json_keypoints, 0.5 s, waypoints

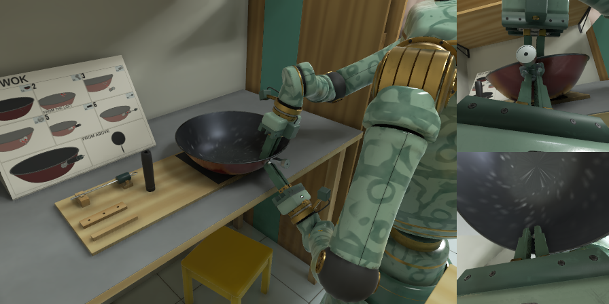R 375 145 87, 25 18 -95, -10 -97 -21, 9. L 357 153 60, 81 -21 55, 1 -93 -37, 7. Base. Camera 24 830 537, 49 -71 -50, -82 -57 1
{"right": {"points": [345.7, 123.2, 201.1, 376.5, 158.8, 89.9, 373.8, 131.0, 83.9]}, "left": {"points": [259.9, 178.5, -6.1, 356.7, 140.8, 55.5, 356.4, 166.2, 65.4]}, "base": [0.0, 0.0, 0.000]}

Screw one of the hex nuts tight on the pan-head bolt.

{"right": {"points": [345.1, 123.0, 200.9, 375.5, 157.8, 89.4, 373.0, 132.5, 83.8]}, "left": {"points": [259.2, 173.7, -6.7, 346.2, 131.3, 67.4, 364.8, 166.7, 53.7]}, "base": [-0.2, 0.0, 0.000]}
